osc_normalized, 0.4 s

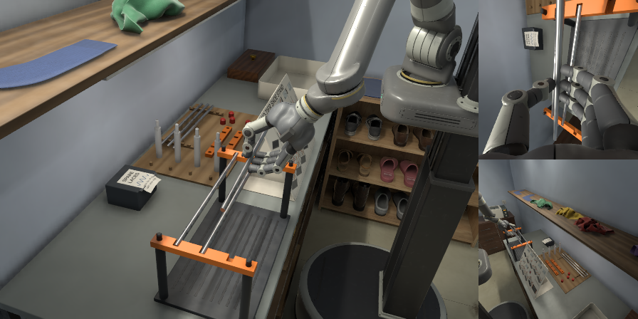R 447 455 295, 60 -3 -80, -80 0 -60, 6, tips 0 -17 175, 30 12 178, 0 13 177, -30 13 177. Base. Camera 262 1267 820, 22 -81 -54, -95 -30 5

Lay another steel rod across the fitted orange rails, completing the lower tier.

[-0.206, 0.286, -0.279, 0.037, -0.037, -0.007, 1.00, 0.000, 0.000, 0.000, 0.000, 0.000, 0.000, 0.000, 0.000, 0.000, 0.000, 0.000, 0.000, 0.000, 0.000, 0.000]
